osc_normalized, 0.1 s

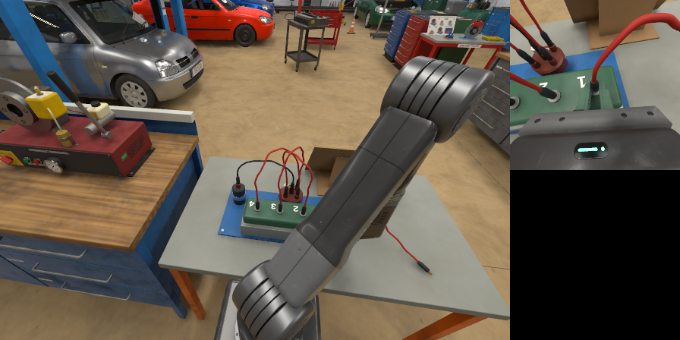R 444 -183 137, 72 -7 -69, -9 -100 0, 14. Base. Camera -88 11 802, 74 11 -66, 14 -99 0

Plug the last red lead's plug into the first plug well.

[0.002, -0.001, 0.024, 0.000, 0.000, 0.000, 1.00, 0.000, 0.000, 0.000]
